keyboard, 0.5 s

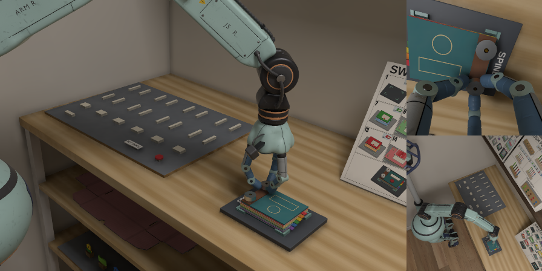R 148 525 833, 1 100 -1, -48 1 88, 19, tips 0 -16 146, 15 9 146, -16 10 146. Base. Camera 580, 1 44 90, 100 -2 0

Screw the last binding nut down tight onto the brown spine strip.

> a2 e63 l1 x15
